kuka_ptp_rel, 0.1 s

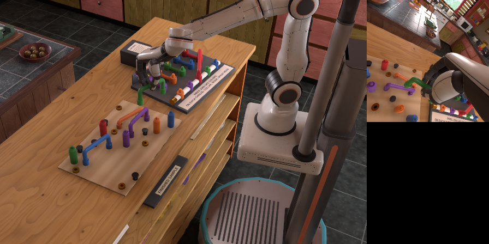R joints -21 -4 118 -55 56 61, 565 92 205, 1 0 -100, 85 -53 1, 10, tips 21 50 176, 33 82 178, 9 81 178, -14 61 80, -31 60 72. Torso joints 511. Base. Camera 160 1437 1234, 15 -74 -65, -97 -23 5

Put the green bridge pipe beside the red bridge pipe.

PTP_REL {A1 2.30, A2 -1.42, A3 1.53, A4 -0.33, A5 -0.18, A6 0.38}
GRIP(0.0)
